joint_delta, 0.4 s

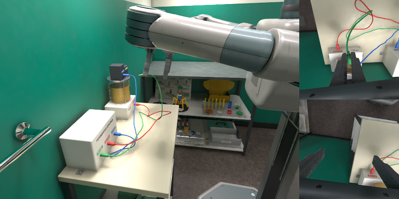R joints 108 58 -101 128 -90 83 -113, 514 -284 182, 17 1 -99, -5 100 0, 128. L joints 102 4 -87 93 88 -96 98, 589 -89 238, 23 5 -97, -17 99 1, 10. Torso joints 714. Camera 350 751 490, 23 -88 -41, -97 -24 -3

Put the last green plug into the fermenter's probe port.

R500500500500500500500500 L493462495372478534342490
